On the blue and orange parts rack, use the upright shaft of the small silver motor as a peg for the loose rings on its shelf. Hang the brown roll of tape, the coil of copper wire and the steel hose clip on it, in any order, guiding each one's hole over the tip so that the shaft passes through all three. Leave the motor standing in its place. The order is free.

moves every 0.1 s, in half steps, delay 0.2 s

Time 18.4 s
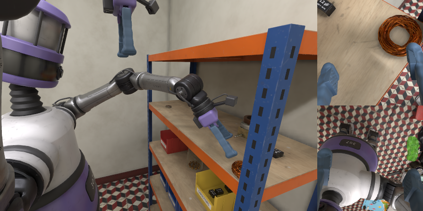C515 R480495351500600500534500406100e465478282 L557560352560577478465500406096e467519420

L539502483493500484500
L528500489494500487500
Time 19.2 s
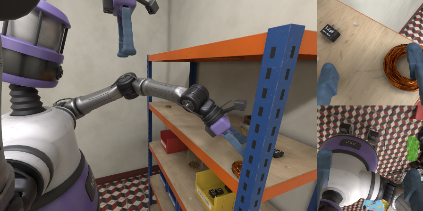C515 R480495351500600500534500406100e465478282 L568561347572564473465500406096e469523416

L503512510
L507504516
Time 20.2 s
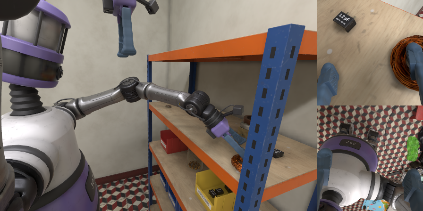C515 R480495351500600500534500406100e465478282 L574567358572564473465500406096e470528422

L498470492
L493460492
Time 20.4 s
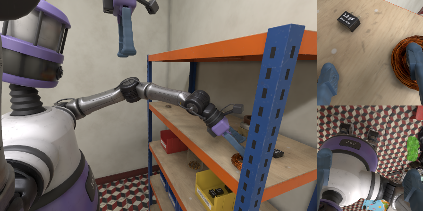C515 R480495351500600500534500406100e465478282 L574566359572564473465500406096e470528422

L462472473501500502500e484460497
L432494453502500506500
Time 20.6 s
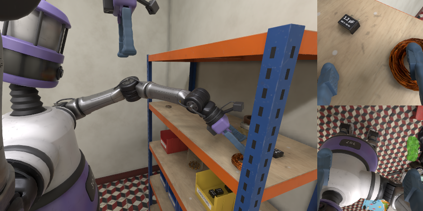C515 R480495351500600500534500406100e465478282 L574563359572564473465500406096e470527422

L431502451
L449504466503500503500
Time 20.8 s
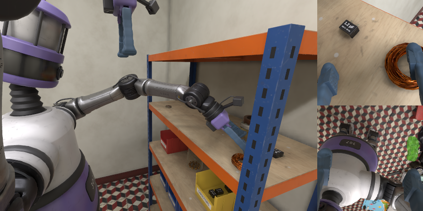C515 R480495351500600500534500406100e465478282 L570560356571565473465500406096e469523422

L474504483
hold
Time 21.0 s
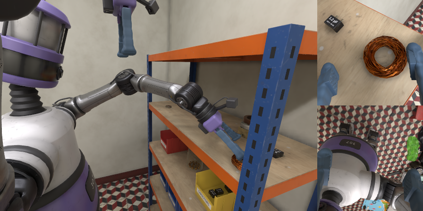C515 R480495351500600500534500406100e465478282 L562560351570566474465500406096e466519421

hold
hold
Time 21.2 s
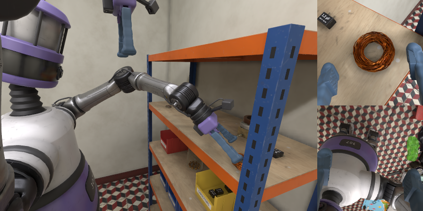C515 R480495351500600500534500406100e465478282 L559560349570567475465501406096e465517421

L514510491497500499500
L529520484496500495500
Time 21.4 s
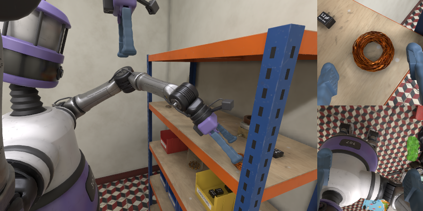C515 R480495351500600500534500406100e465478282 L559561349570567475465501406096e466517421

L532528483498500494500
L529528486498500494500
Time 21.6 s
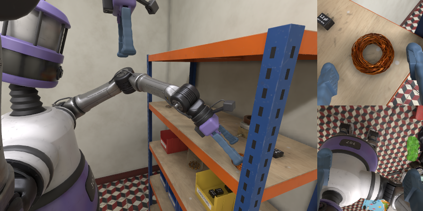C515 R480495351500600500534500406100e465478282 L561562347570566474465500406096e466518420

L522526491
L513518494499500496500
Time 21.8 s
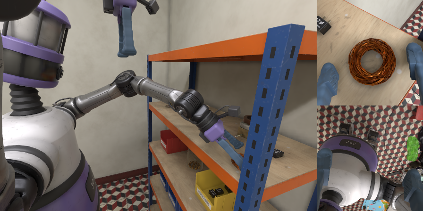C515 R480495351500600500534500406100e465478282 L564565345572564473465500406096e468521417

L506510498
L502504499
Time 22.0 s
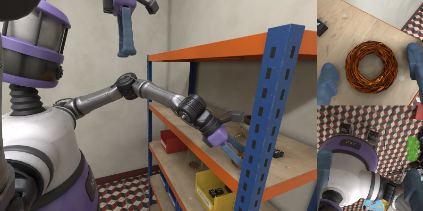C515 R480495351500600500534500406100e465478282 L567568344572563473465500406096e469523415

hold
hold
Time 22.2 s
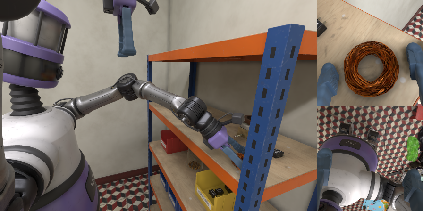C515 R480495351500600500534500406100e465478282 L567569344573563473465500406096e470524415

L500500500500500500467
hold
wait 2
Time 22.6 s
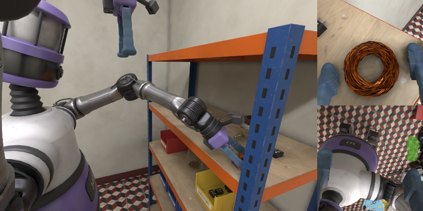C515 R480495351500600500534500406100e465478282 L567569344573563473465500406096e470524415

hold
hold
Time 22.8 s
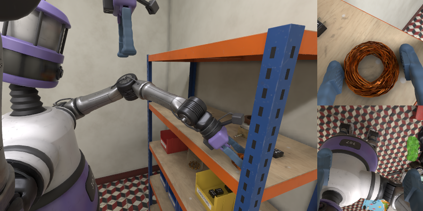C515 R480495351500600500534500406100e465478282 L567569344573563473465500406080e470524415

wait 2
L505482509500498500500
L511464522500496500500
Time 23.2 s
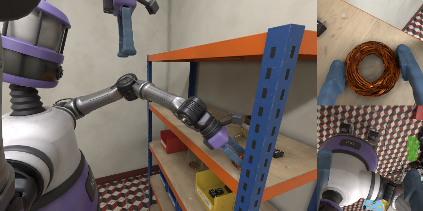C515 R480495351500600500534500406100e465478282 L567569344573563473465500406072e470524415

L520442536499492498500
L526428546499490496500
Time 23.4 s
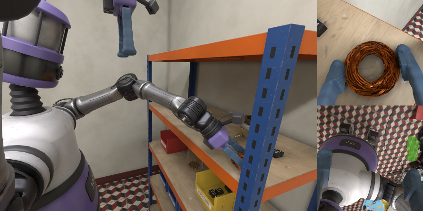C515 R480495351500600500534500406100e465478282 L568567345573563473466500406072e470524415

L529426551498490494500
L533430555498490494500
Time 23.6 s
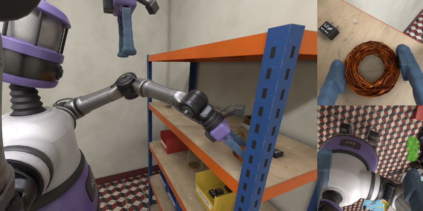C515 R480495351500600500534500406100e465478282 L570561349574562475468500405072e469523416

L538434559498490492500
L541440562496488489500
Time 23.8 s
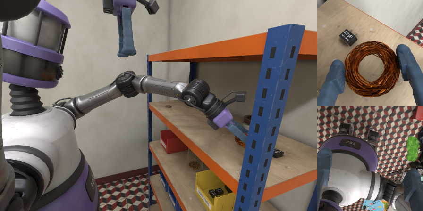C515 R480495351500600500534500406100e465478282 L573553354576561478472500404072e468521417

L545450567497488484500
L546456571498488482500
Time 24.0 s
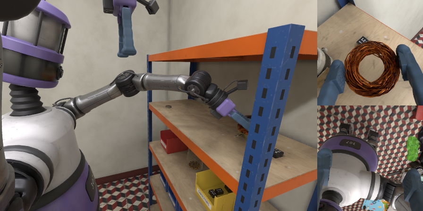C515 R480495351500600500534500406100e465478282 L577546361578559480475500403072e468521417

L550464574498488482500
L553472573498488480500
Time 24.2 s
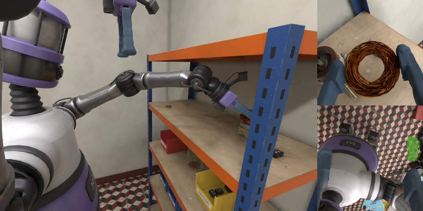C515 R480495351500600500534500406100e465478282 L582540368582554483480500402072e468521418

L551482567498488480500
L544490557498490482500
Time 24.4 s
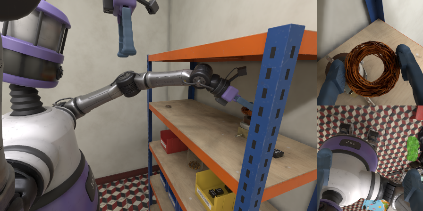C515 R480495351500600500534500406100e465478282 L587536376586548486484500401072e468522419

L533496542499492485500
L524500528499496490500
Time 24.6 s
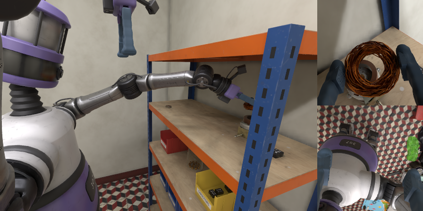C515 R480495351500600500534500406100e465478282 L593534384590542490489500401072e469524419

L513500515500498494500
L504500505
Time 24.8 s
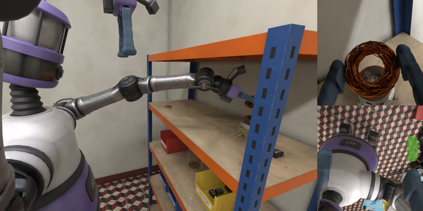C515 R480495351500600500534500406100e465478282 L597533389593536492492500400072e470527418

hold
hold
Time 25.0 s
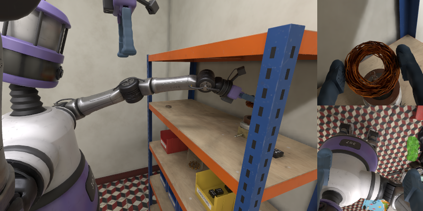C515 R480495351500600500534500406100e465478282 L598534391594534493492500400072e471528418

L500518500499500504500
L500538500500500506500
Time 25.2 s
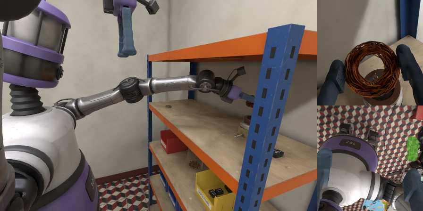C515 R480495351500600500534500406100e465478282 L598534391594534493493501400072e471528418

L500548500499500511500
L500544500501500515500
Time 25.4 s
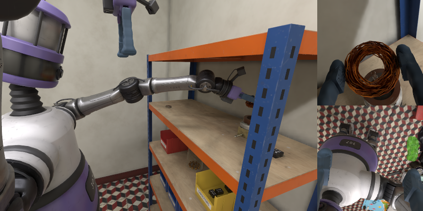C515 R480495351500600500534500406100e465478282 L598535391593535493493500400072e471528418

L499534498501500515500
L499524498501500510500
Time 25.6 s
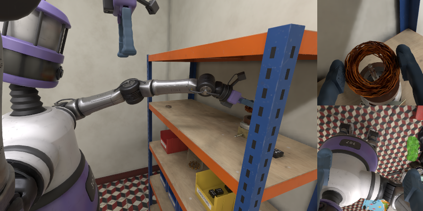C515 R480495351500600500534500406100e465478282 L598540391592538493493500400072e472530418

L500512500
hold
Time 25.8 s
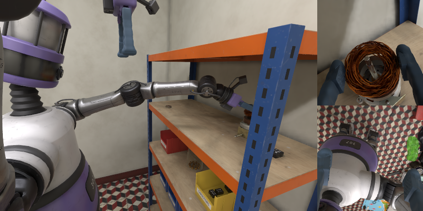C515 R480495351500600500534500406100e465478282 L598544391590543493492500400072e472532416

hold
hold
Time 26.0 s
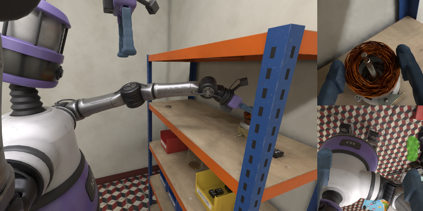C515 R480495351500600500534500406100e465478282 L598546391589545493492500400072e473533415

hold
L500500500
L500500500500500500524
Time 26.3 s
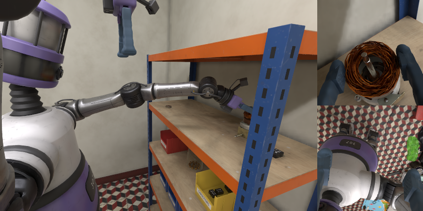C515 R480495351500600500534500406100e465478282 L598546391589545493492500400072e473533415

hold
hold
hold
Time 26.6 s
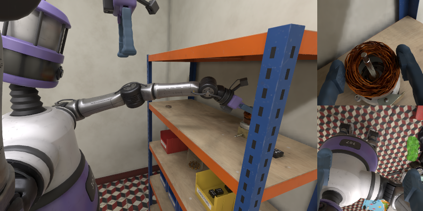C515 R480495351500600500534500406100e465478282 L598546391589545493492500400072e473533415

hold
hold
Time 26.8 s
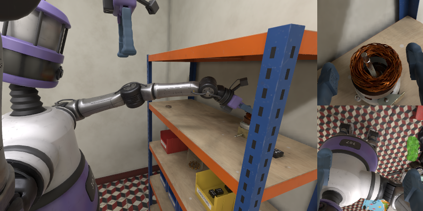C515 R480495351500600500534500406100e465478282 L598546391589545493492500400096e473533415

hold
hold
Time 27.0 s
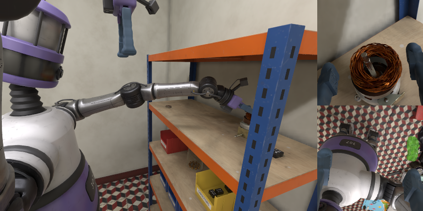C515 R480495351500600500534500406100e465478282 L598546391589545493492500400096e473533415

L482486504501498496500
L459474509499498490500e468432576
L436472523499496490500e450414586
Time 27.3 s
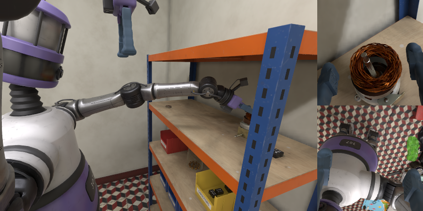C515 R480495351500600500534500406100e465478282 L598546390589545493493500400096e473533415

L420478532499494492500
L414484545499492496500
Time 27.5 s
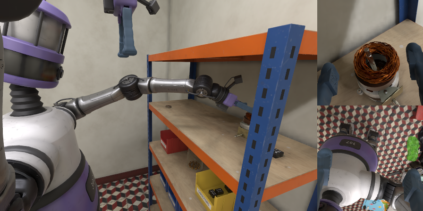C515 R480495351500600500534500406100e465478282 L593542392591540494494500400096e469526423

L412496558498488501500
L415502570499486504500
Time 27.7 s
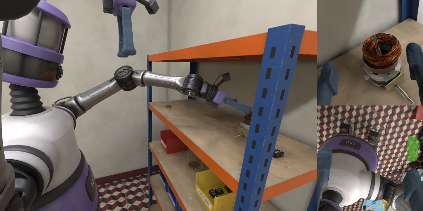C515 R480495351500600500534500406100e465478282 L583540396593538497496500400096e463516432

L422508576500486506500
L427512581500486506500
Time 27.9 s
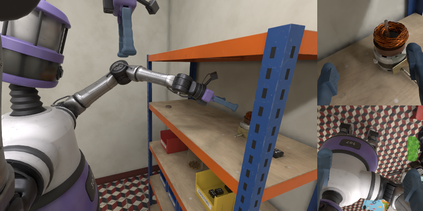C515 R480495351500600500534500406100e465478282 L574540403593538501501500400096e456510440

L431514586500486506500
L434516587499486509500e440490553
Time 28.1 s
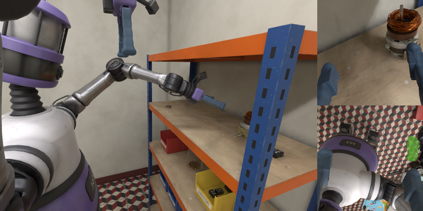C515 R480495351500600500534500406100e465478282 L565541411592540506506500400096e449507448

L434518589499486511500e440492549
L436520588499486511500e442506555
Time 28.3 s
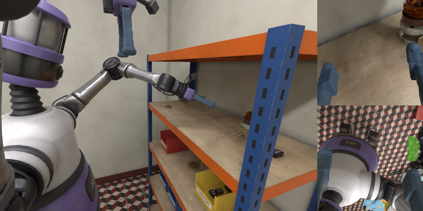C515 R480495351500600500534500406100e465478282 L558543421590542510512500401096e442506455

L437522590499484511500e447524562
L437522590499484511500
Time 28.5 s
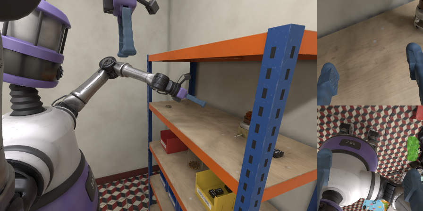C515 R480495351500600500534500406100e465478282 L550544430588545515517500401096e435505460

L439522589499484511500
L439522589497484509500e443540552
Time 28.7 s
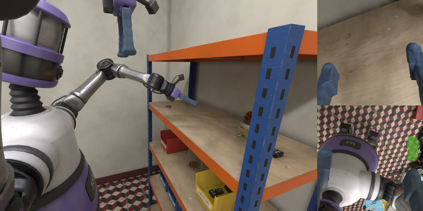C515 R480495351500600500534500406100e465478282 L545546438586547518521500402096e429507467

L439524589497484509500
L439526591497486511500
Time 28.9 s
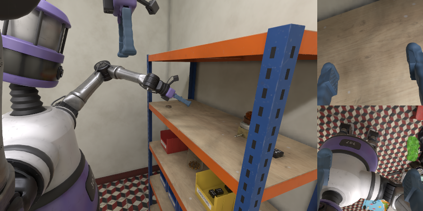C515 R480495351500600500534500406100e465478282 L538549447583551523526500404096e422510473

L439522589496486512500e444548541
L439522589496484512500e445550537
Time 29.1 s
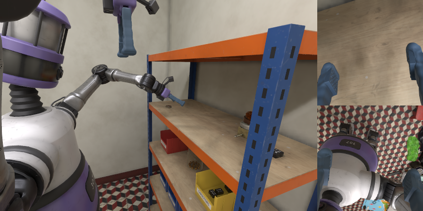C515 R480495351500600500534500406100e465478282 L530552460579555528533500406096e416515479

L439526589495484510500e444538527
L445524581497486509500e447532519
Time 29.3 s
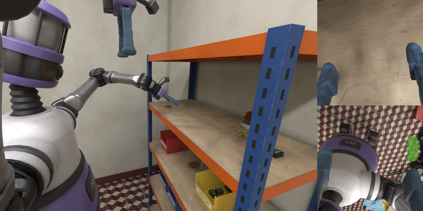C515 R480495351500600500534500406100e465478282 L523554470575559531538500408096e409520483

L452520571497488509500e458538518
L462516557498490507500e469536514
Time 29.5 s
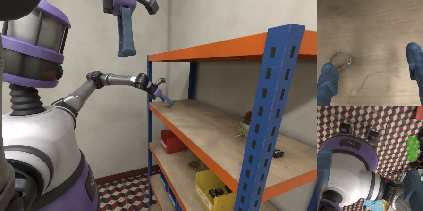C515 R480495351500600500534500406100e465478282 L516557479571562534543499410096e403524486

L472512543497492505500e478524509
L485506524499494503500
